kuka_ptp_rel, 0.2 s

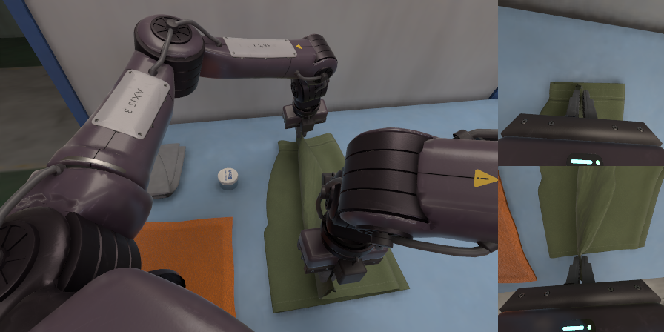R joints 127 1 -108 113 -61 28 -24, 327 54 97, 0 -4 -100, 73 -68 3, 4. L joints 106 35 -119 67 -65 3 -10, 676 315 59, 32 14 -94, 70 -70 14, 7. Torso joints 639. Base. Head 40 46. Camera 118 54 532, 53 45 -72, 64 -77 0

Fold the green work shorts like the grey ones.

R: PTP_REL {A1 -1.65, A2 -3.29, A3 -1.27, A4 -0.76, A5 2.08, A6 -1.93, A7 2.01}
R: GRIP(5.6)
L: PTP_REL {A1 -0.58, A2 -0.08, A3 -0.49, A4 -0.40, A5 -0.57, A6 0.11, A7 0.00}
L: GRIP(7.3)
SET_torso({t1 -0.8})
